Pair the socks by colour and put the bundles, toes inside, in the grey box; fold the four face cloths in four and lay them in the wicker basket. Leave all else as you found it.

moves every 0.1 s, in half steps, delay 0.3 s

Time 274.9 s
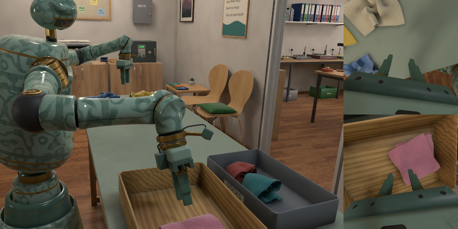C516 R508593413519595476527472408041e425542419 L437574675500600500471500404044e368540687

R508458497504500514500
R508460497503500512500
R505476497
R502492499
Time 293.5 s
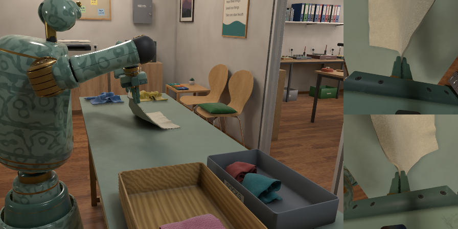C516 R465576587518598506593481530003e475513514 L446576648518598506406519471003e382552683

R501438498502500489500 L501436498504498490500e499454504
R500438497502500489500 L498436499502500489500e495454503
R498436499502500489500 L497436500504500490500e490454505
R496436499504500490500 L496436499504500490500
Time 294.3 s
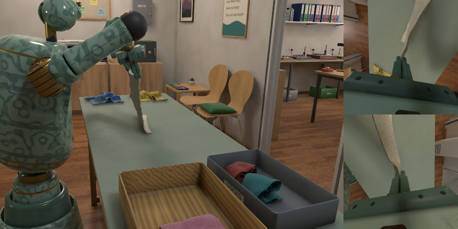C516 R465548587534593511589464529003e466495510 L445548647534593511411536471003e381533685

R490460496501500493500 L490462496502500494500e489468498
R488464495500500494500 L487464497501500496500e487472500
R484468494501500496500e490488499 L485466495501500496500e486474498
R482470493501500496500e485480493 L484470494501500496500e481474497
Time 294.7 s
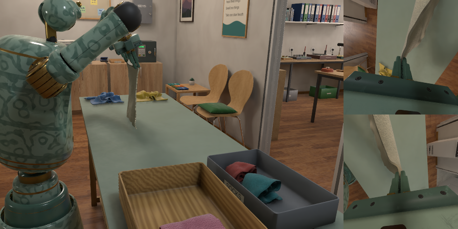C516 R464538586540591513586458529003e462489509 L444538647540591513414542472003e379525684

R482476493501500496500 L481474494501500496500
R480480493501500496500 L480478493501500496500
R487488494 L485488495
R497496497 L496496499
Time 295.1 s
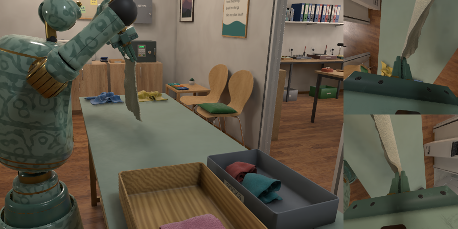C516 R460532585542590514585456528003e459484508 L441532645542590514415545472003e375520684

hold
hold
hold
E496499
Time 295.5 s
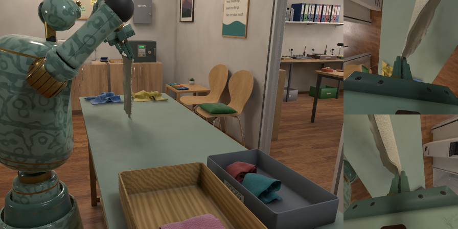C516 R459530585543589514585455528003e458483507 L439530645543589514415545472003e374519684

E484495
E474492
E476492
hold
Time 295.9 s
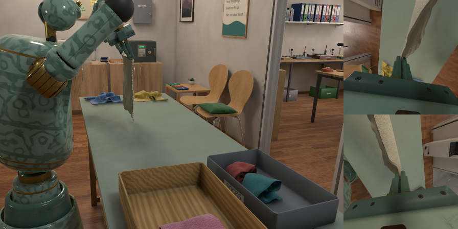C516 R459530585543589514585455528003e458483507 L439530645543589514415545472003e375519684

hold
hold
hold
hold
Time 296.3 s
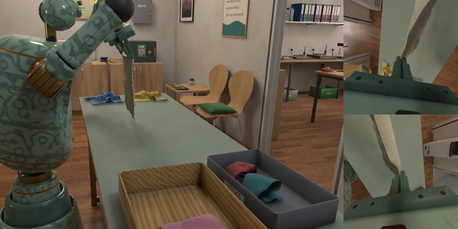C516 R459530585543589514585455528003e458483507 L439530645543589514415545472003e375519684

hold
hold
hold
hold
